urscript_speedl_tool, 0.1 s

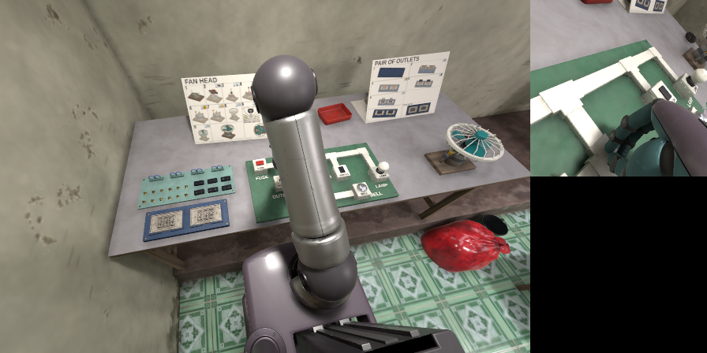R 150 734 478, 0 100 -1, 85 0 53, 0, tips 15 44 121, 24 55 125, 6 56 124, -10 41 61, -21 40 56. Base. Camera 1606, 0 84 55, 100 0 0

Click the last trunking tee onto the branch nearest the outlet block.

speedl(in_tool([-0.040, 0.051, -0.164, -0.01, -0.02, -0.76]), a=5)
rq_move(177)
set_thumb([0.001, -0.119, 0.000])
set_index([0.000, 0.107, -0.004])
set_middle([-0.005, 0.109, 0.001])
set_ring([0.000, 0.000, 0.000])
set_little([0.002, -0.003, 0.011])
set_base([0.000, 0.000, 0.00])
